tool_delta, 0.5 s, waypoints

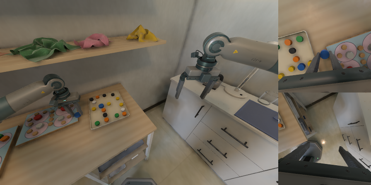R 277 345 372, 0 100 0, 100 0 -1, 128. L -421 521 385, 1 100 0, -95 1 -32, 39. Base. Camera 585, 0 65 76, 100 0 0

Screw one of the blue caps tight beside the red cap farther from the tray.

R500500500 L494636499500499360492 B500500500
